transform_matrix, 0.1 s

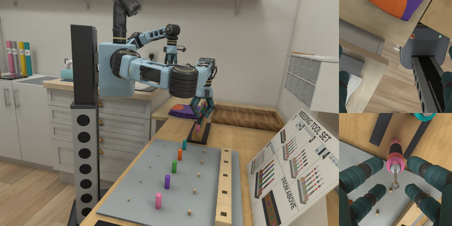R 422 -192 146, 0 0 -100, 100 1 0, 24, tips 18 -20 131, 19 20 131, -19 19 131, -19 -19 131. L 363 268 299, 0 0 -100, 0 -100 0, 112, tips 19 66 131, 19 -66 131, -19 -66 131, -19 66 131. Base. Camera 39 -1192 466, 22 93 -29, 98 -21 6
right matrix: -0.013 1.000 -0.004 0.422 1.000 0.013 0.000 -0.192 0.000 -0.004 -1.000 0.146; gripper: 0.024; thumb: 0.018 -0.020 0.131; index: 0.019 0.020 0.131; middle: -0.019 0.019 0.131; ring: -0.019 -0.019 0.131
left matrix: 1.000 0.000 -0.002 0.363 0.000 -1.000 -0.001 0.268 -0.002 0.001 -1.000 0.299; gripper: 0.112; thumb: 0.019 0.066 0.131; index: 0.019 -0.066 0.131; middle: -0.019 -0.066 0.131; ring: -0.019 0.066 0.131
base: 0.000 0.000 0.000

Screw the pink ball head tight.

right matrix: -0.633 0.774 -0.004 0.433 0.774 0.633 -0.002 -0.188 0.001 -0.005 -1.000 0.146; gripper: 0.022; thumb: 0.018 -0.019 0.131; index: 0.019 0.018 0.131; middle: -0.019 0.017 0.131; ring: -0.019 -0.017 0.131
left matrix: 1.000 0.000 -0.003 0.363 0.000 -1.000 0.000 0.268 -0.003 0.000 -1.000 0.299
